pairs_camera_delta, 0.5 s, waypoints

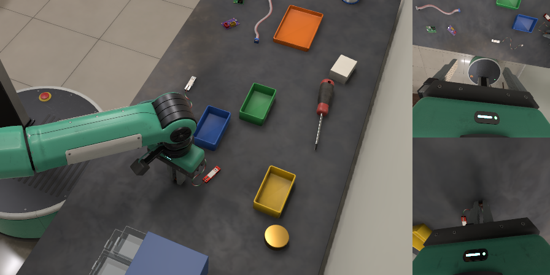R -63 84 1032, -1 57 82, -83 -46 31, 9. L -31 -371 1005, -1 57 82, -40 75 -52, 110. Camera 910, 1 -57 -82

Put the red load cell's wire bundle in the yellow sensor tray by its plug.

R: position x=+12 y=-32 z=-40 rotation rx=-1.3 ry=-0.9 rz=-4.5 grip=-9 | L: position x=+0 y=+0 z=+0
